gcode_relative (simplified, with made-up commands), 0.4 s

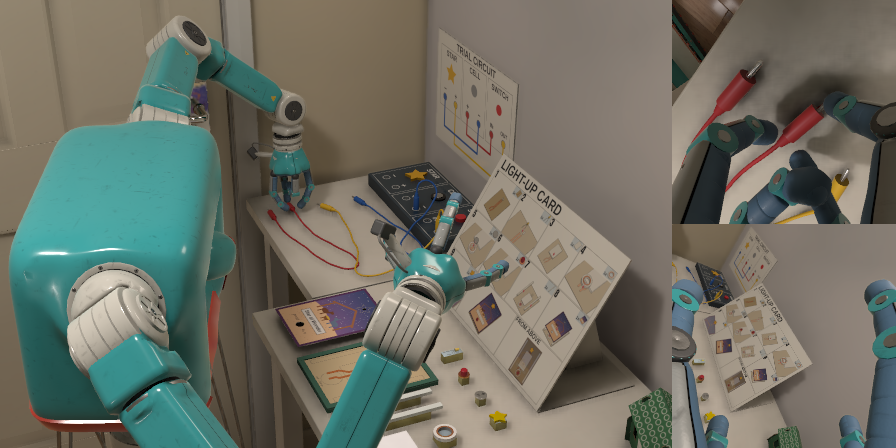R 438 -194 432, 32 94 -11, 94 -33 -12, 126, tips 0 -73 123, 72 0 123, 0 72 123, -72 0 123. L 221 694 23, 5 -13 -99, -31 94 -13, 13, tips 0 43 123, 15 0 123, 0 17 79, -15 0 123. Base. Camera 290 -1390 1159, 1 87 -50, 100 -2 -2

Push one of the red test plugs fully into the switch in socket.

T2 G91 G1 X-0.7 Y-0.5 Z-1.7 A0.0 B0.0 C0.0 S10.3
T2 M100 (thumb) 0.0 -2.1 -0.9
